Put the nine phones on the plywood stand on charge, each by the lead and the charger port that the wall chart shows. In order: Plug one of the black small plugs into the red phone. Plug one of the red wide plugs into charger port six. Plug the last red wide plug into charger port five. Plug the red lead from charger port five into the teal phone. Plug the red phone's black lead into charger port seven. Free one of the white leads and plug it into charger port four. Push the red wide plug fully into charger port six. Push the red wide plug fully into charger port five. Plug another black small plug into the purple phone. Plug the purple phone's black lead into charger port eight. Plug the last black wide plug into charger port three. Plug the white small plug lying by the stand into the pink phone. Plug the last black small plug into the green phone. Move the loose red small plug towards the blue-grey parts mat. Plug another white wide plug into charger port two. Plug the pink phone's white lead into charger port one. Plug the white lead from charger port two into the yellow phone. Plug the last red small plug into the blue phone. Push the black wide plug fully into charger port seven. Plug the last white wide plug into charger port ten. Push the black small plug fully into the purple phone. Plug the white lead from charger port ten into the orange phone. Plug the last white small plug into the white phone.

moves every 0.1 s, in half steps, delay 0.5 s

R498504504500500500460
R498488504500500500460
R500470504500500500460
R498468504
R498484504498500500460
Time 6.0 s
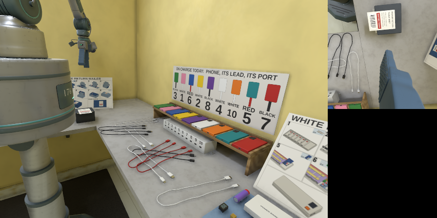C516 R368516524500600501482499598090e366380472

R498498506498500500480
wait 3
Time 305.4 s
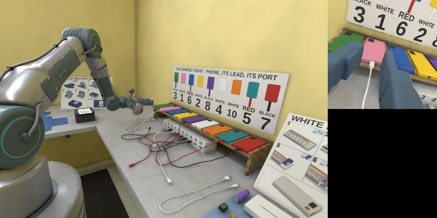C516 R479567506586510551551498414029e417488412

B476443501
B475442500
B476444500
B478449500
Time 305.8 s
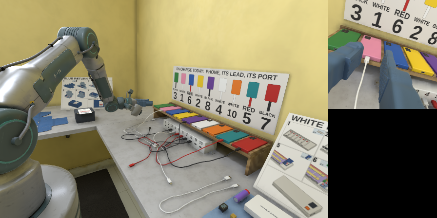C516 R477567499586510550551498414029e416487404

B482458501
B487471500
B493485500
hold
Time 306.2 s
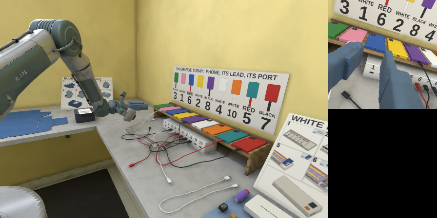C516 R472566475586510551551498414029e411487381

R500498500
hold
hold
hold
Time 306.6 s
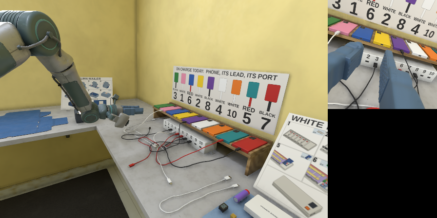C516 R467566456586510551551498414029e407488362

hold
R500498500498500500510
R509500516490500506500
R519504535481500513500
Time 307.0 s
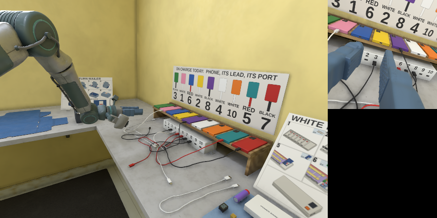C516 R467567456586510551551498414029e406488361

R520504541475498519500
R516506537471494523500
R513504535471488525500
R512506537475482525500
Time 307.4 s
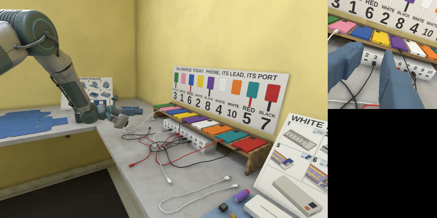C516 R467567456586510551551497414029e406488361

R514506539479478523500
R514506539481474523500
R512506539485470521500
R512508539489466520500
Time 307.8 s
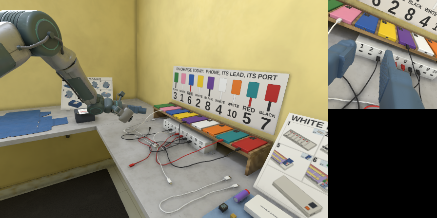C516 R471568464583528549553489416039e409488360

R510514538493464516500
R510518536497462514500
R505528532499462512500
R503530528504462508500
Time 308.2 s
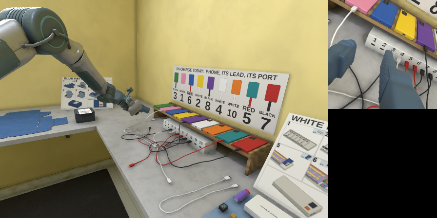C516 R474571472569550553567486427039e415487359

R501536522510462504500
R499540516512462503500
R496544508514464501500
R494540506516470499500
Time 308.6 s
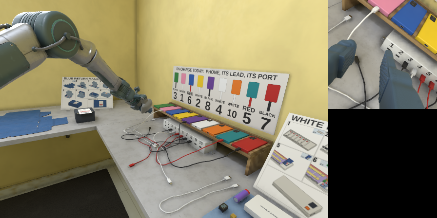C516 R476574481548560564584491446039e423489358

R494538504518474495500
R492536504520476491500
R496536504522480489500
R498534504525484487500
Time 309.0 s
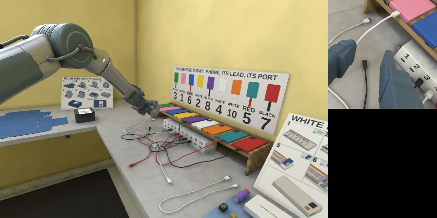C516 R477581487527558577595496470039e431496359

R498534504521490487500
R498532502514494491500
R498518500508498494500
hold
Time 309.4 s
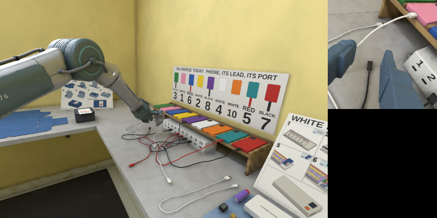C516 R476589489512547587599495489039e437503360

hold
hold
R497512532500492500477
R496524558500486500500
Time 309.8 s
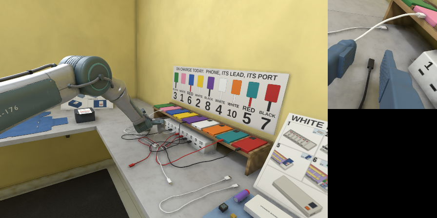C516 R476596490508534594599488496039e440513363

R496530546
R497516514
R496506498502500500500
R496506498
